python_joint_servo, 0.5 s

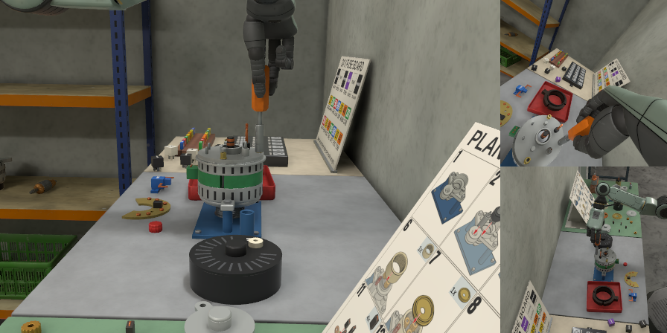R joints 32 34 74 37 -99 -72, 652 -205 255, 0 0 -100, 65 76 0, 21, tips 19 35 149, 31 76 150, 8 74 149, -13 48 80. Torso joints 817. Base. Camera 238 -950 323, 45 86 -25, 89 -46 2
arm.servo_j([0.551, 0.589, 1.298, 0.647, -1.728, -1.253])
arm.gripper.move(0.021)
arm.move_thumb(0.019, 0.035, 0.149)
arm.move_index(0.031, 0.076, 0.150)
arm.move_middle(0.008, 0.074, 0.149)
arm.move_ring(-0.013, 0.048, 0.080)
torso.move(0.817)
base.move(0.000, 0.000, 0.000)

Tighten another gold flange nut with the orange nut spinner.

arm.servo_j([0.473, 0.372, 1.666, 0.308, -1.465, -0.466])
arm.gripper.move(0.003)
arm.move_thumb(0.021, 0.053, 0.144)
arm.move_index(0.029, 0.064, 0.147)
arm.move_middle(0.008, 0.069, 0.147)
arm.move_ring(-0.013, 0.048, 0.074)
